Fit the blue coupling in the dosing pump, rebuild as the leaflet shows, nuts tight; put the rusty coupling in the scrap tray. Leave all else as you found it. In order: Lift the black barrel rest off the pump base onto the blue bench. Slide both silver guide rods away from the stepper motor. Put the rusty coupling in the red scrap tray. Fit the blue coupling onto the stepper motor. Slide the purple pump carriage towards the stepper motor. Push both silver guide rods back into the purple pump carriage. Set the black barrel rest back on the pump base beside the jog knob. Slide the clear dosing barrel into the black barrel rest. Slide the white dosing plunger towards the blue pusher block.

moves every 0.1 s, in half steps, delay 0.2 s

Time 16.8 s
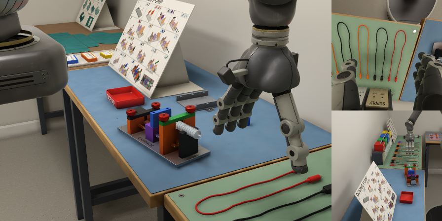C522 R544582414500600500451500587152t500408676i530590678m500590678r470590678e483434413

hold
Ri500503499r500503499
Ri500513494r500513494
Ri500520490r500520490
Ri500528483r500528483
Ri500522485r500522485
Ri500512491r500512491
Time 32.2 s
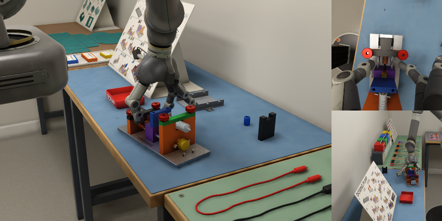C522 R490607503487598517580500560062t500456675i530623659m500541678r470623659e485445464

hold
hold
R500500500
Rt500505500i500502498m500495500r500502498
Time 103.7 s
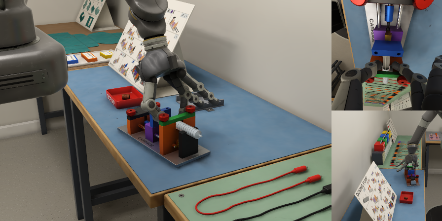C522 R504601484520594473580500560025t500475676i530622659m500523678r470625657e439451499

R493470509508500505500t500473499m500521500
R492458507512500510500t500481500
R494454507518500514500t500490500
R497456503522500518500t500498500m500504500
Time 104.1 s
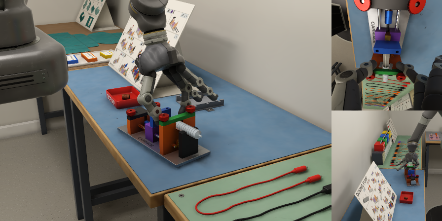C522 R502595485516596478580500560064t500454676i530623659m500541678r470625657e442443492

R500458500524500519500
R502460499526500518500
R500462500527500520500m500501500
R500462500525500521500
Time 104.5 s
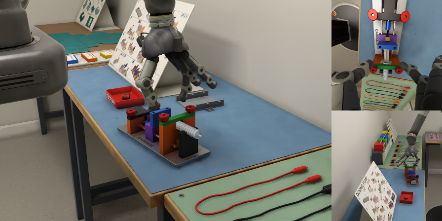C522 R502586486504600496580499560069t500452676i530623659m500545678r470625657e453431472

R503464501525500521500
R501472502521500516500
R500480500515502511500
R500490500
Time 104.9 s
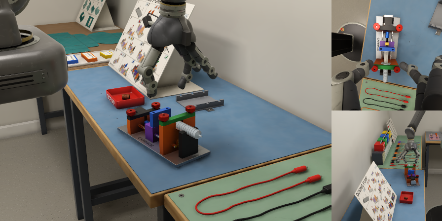C522 R502579487492599512580500560070t500452676i530623659m500545678r470625657e458427460

R500498500503500503500
hold
hold
R500508500497500497500t500504500i500502498m500496500
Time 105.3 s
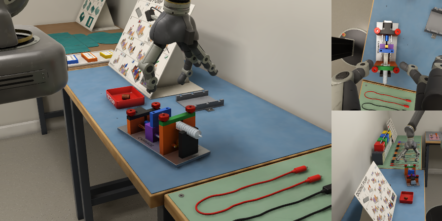C522 R501577487488598517580500560070t500452676i530623659m500545678r470625657e461426455

R500514500493502492500t500512500m500488500
R498518501492502490500t500512500
R497518499492500490500t500512500m500488500
R499518498492500490500t500513500m500488500
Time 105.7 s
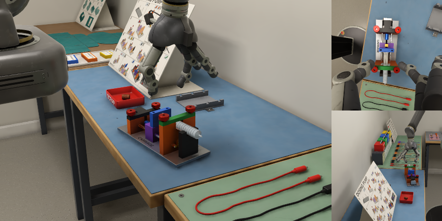C522 R501580487492599513580499559053t500460676i530622660m500537678r470625657e460427458

R500518500494500489500t500503499m500497499
R500518500494500489500t500506498i500501499m500492498r500498502
R499518498491500488500t500501500i500503497m500499500r500500499
R500518500491500488500t500505499i500502498m500494499r500499501
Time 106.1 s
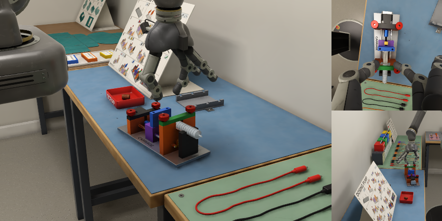C522 R501584487500600508580496560036t500469675i530621660m500528677r470624657e458428462

R500516500492500490500t500508499i500499501m500490498r500496503
R500518500492500490500t500500501i500504496m500501501r500503497
R500518500494500489500t500503500i500503497m500497500r500502498
R497518499492500490500t500499501i500505496m500504502r500504497
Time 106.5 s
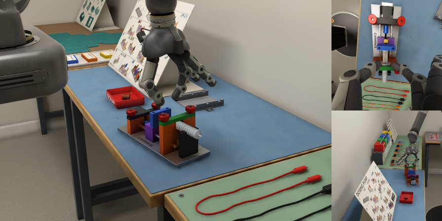C522 R502587486506600502580494560023t500474675i530619662m500520676r470621661e456430467

R497518499492500490500i500503497
R500520500492498490500i500505496
R499522498492498490500i500505496
R500526500495500491500r500501499
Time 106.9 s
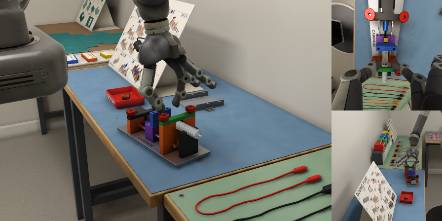C522 R501592486515599496579491561027t500473676i530620661m500524678r470624658e451434477

R500532500497500493500i500503497
R499534498
R499530498r500502498
R500516500500500500500
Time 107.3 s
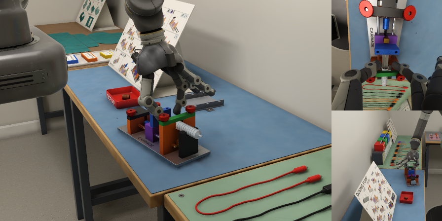C522 R502599486520598493578489561027t500473676i530624657m500524678r470623658e452439484

hold
R500500500
hold
Rt500504500m500496500r500502498
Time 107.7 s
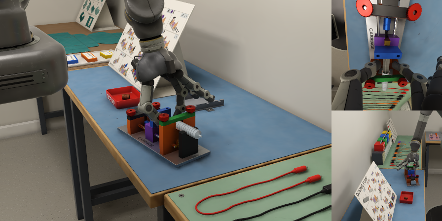C522 R501601486520598493578489561027t500473676i530625657m500524678r470623659e453441485

Rt500505500m500495500
R502498499m500495500
Rt500505500m500495500
R500500500t500501500m500498500
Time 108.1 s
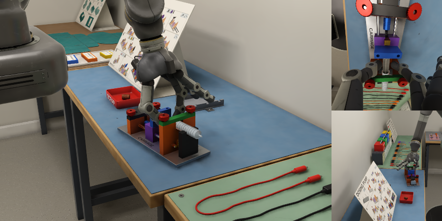C522 R502601486520598493578489561019t500477676i530625657m500520678r470622659e453441485

Rt500504499i500496504m500493498r500500499
Rt500505498i500493506m500491496r500495504
Ri500493506m500492497r500492506
Rt500506498i500492506r500493505
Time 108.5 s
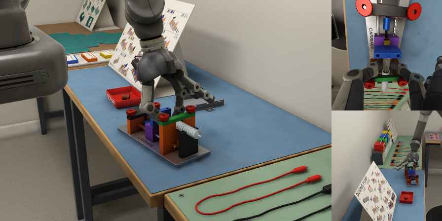C522 R502601486520598493578489561014t500479676i530622660m500517678r470618663e453441485

R500500500499500503500i500492506m500493498r500496503
R500500500498500505500i500492506r500499500
R503498501496502506500i500492505r500501499
R503498501495502504500i500492505r500501499
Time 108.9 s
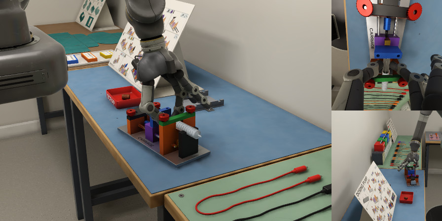C522 R502601486518598492578491561014t500479675i530612667m500517678r470607671e454441486

R500500500495500504500i500492505
R500502500498500505500i500492504
R502500499498502505500
R502500499497502503500
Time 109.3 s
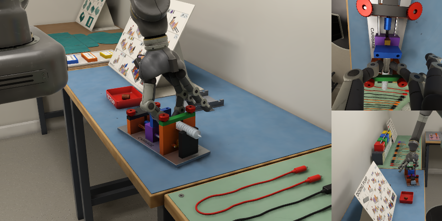C522 R502601486514598489579495561014t500480675i530603673m500517678r470603673e453442487

R499500503495500504500i500495502
R499500503496500506500
R502500499498502505500
R501500497497502503500
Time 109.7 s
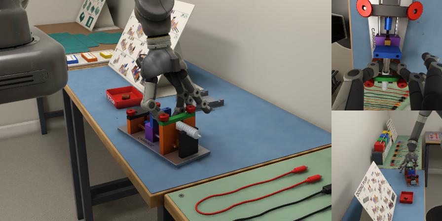C522 R502601486511598486580499560014t500480675i530597675m500517678r470603673e453443488

R500500500495500504500
R501500502496500506500
R503500501498502505500
R502500499498502505500
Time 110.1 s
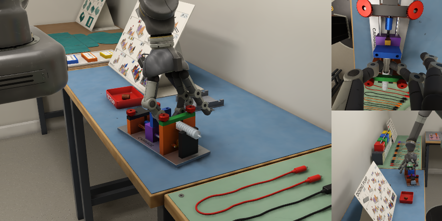C522 R502601486507598483580505560014t500480675i530595676m500517678r470603673e453445490

R500500500497502503500
R500500500495502504500
R500500500496500506500
R500500500498500505500
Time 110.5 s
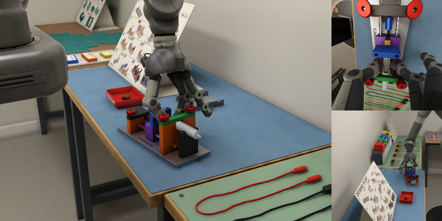C522 R502601486503598481581509558014t500480675i530595676m500517678r470603673e453446491

hold
hold
R500498500t500504499m500494498r500504498
Rt500501500m500498500r500501499
R500498500t500499500m500501500r500499500
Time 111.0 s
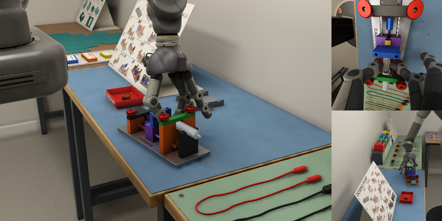C522 R502601486501598480581511558014t500480675i530595676m500517678r470603673e454447491

Rt500498500m500502500r500499501
Rt500497500m500503500r500496502
Rt500495500m500504500
Rt500495500i500514493m500506500r500511493
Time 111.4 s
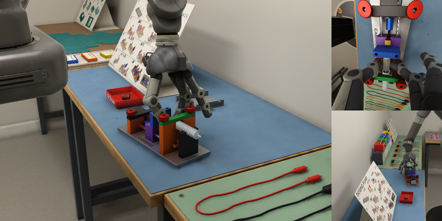C522 R502600486501598480581511558017t500478676i530595676m500519678r470604673e454446491

R500490500t500494500i500520489m500507500r500516489
R500466500i500520488r500515490
R499444498i500515489r500511492
R499430498i500511491r500509492e461462470
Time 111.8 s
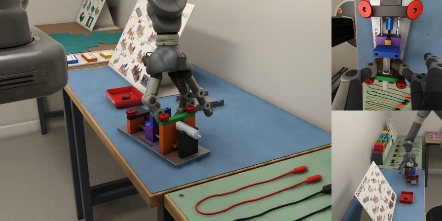C522 R502599486501598480581511558030t500472676i530610668m500525678r470612667e452444489

R511434485504500500500r500506494
R534454453518498497500e516452430
R549480430526498496500i500502498r500505496e542460424
R545502434525498497500e552480440
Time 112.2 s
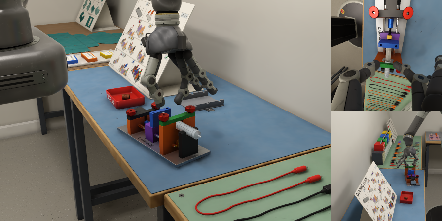C522 R504585484502599484580508559033t500471676i530623658m500527678r470619662e449434478

R536514448520500497500e556492449
R532524454518500496500r500504496e561500453
R528544460516500496500e572516471
R521566466512500498500e585532481
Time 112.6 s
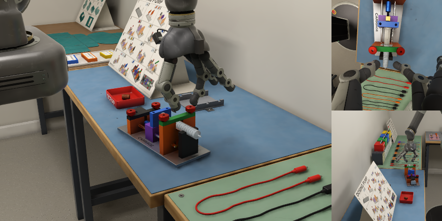C522 R513586471505600501580496560033t500471676i530624657m500527678r470622659e462432466

R511566483r500504496
R502550495504500499500r500503497
R500526500
hold
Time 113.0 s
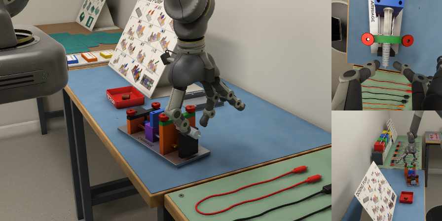C522 R517597465506600508580491560033t500470676i530624657m500527678r470621660e475437464

Rr500503497
hold
Rt500503500m500496500r500505496
Rt500505500m500495500
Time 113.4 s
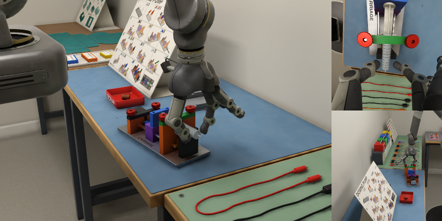C522 R517601466506599509580489559033t500470676i530624657m500527678r470620661e479439461

R499498498t500505500m500495500
Rt500505500m500495500
R500500500t500505500m500496500
Rt500503499i500499501m500496498r500501499
